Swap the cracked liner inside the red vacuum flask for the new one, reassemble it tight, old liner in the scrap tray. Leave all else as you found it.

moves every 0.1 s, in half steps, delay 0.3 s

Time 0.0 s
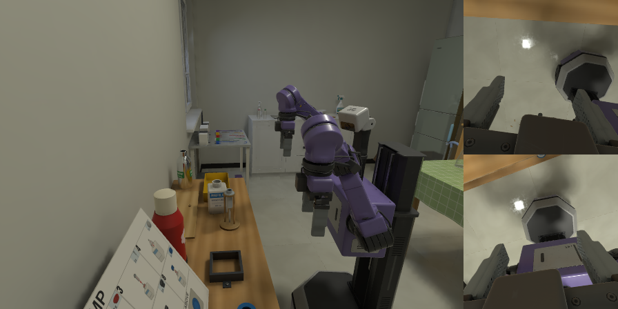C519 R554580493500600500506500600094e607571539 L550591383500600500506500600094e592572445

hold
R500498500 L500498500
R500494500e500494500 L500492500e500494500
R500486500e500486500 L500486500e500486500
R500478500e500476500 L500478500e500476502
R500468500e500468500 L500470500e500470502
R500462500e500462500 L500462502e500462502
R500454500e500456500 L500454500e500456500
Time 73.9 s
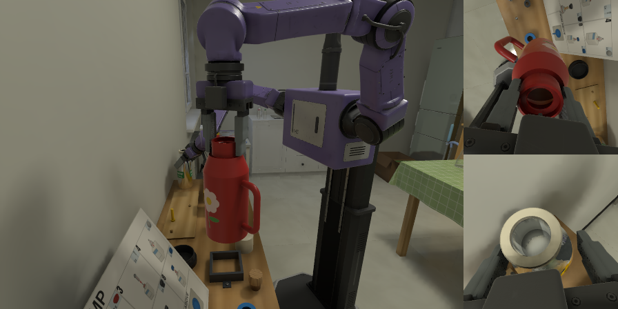C519 R436612548438569536550500586094e506522584 L497539365500600500408500539053e577478392

hold
R500500500500500500492
hold
hold
R501474496
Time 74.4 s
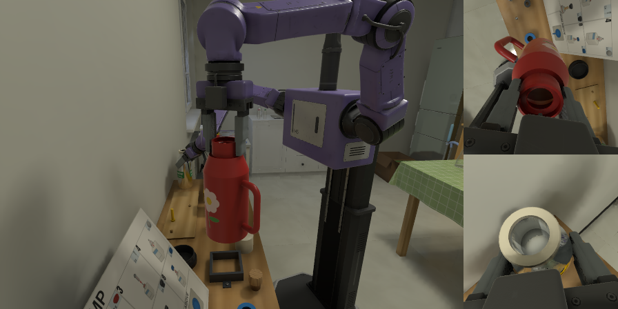C519 R437612548437569536550500587075e506522584 L497539365500600500408500539053e577478392

R504450485
R510438454e501476492
R523446421e479472459
R530458391e461466427
R532466375e456462408
R533474369e456466396
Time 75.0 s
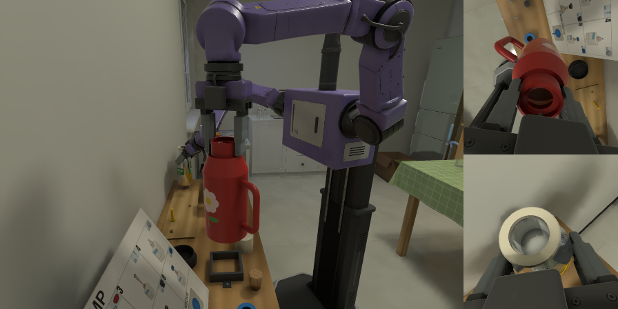C519 R437606545438570536550500587075e508520585 L497539365500600500408500539053e577478392

R533478369e461472389
R533480369e469476388
R533480369498494500500e477482390
R532482367498484500500e486488403
R530482365498472500500e490496417
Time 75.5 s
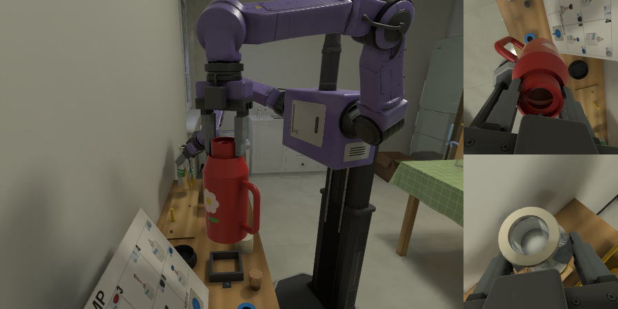C519 R443599522438569536550500587075e499513565 L497539365500600500408500539053e577478392

R530486363500464500500e494500426
R529486361500458500500e495506432
R527486362500454500500e497508436
R527488360498454500500e500512437
R527488360498454500500e501516435
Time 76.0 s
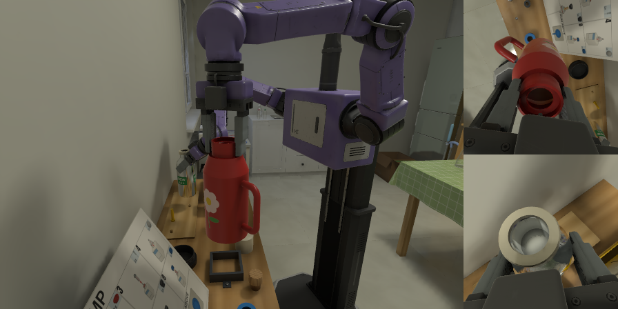C519 R450595489434570527538500593075e495510544 L497539365500600500408500539053e577478392

R527492360498454500500e502520437
R525492358500454502500e504524437
R523494358500454502500e505528436
R521496359500454502500e507532436
R517500359498454500500e509536436
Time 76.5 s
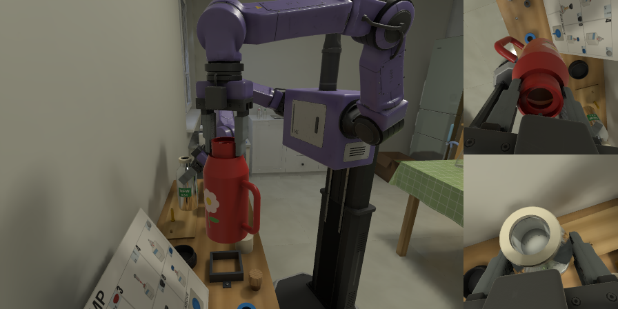C519 R456593458429570504505500600075e495513529 L497539365500600500408500539053e577478392

R511508360498454500500e512542437
R503514364498454500500e514550437
R490524382498458502500e513552447
R480530408498464502500e511552458
R481524446
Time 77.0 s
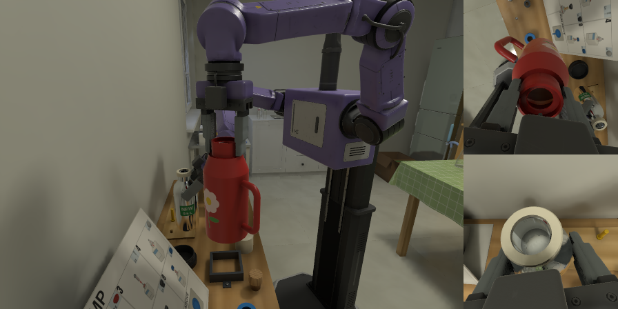C519 R461593426432570480471500596075e497520514 L497539365500600500408500539053e577478392

R488510480500488502500
hold
hold
R498498502
hold
